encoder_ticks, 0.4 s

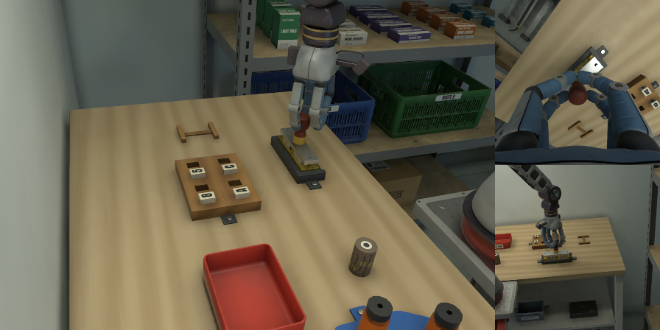R joints 51 12 130 1 41 -99, 549 -295 897, -2 4 -100, 68 74 2, 0, tips 19 -9 144, 18 6 143, -18 20 147, -18 -21 147. Torso joints 333. Base. Camera 913 366 1299, -29 -77 -57, -95 31 6
2629,2187,3522,2061,2509,916,0,19,-9,144,18,6,143,-18,20,147,-18,-21,147,333,0,0,2048

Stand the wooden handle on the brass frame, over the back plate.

2628,2192,3519,2062,2509,917,32,19,-25,146,18,24,147,-18,25,147,-18,-25,147,333,0,0,2048
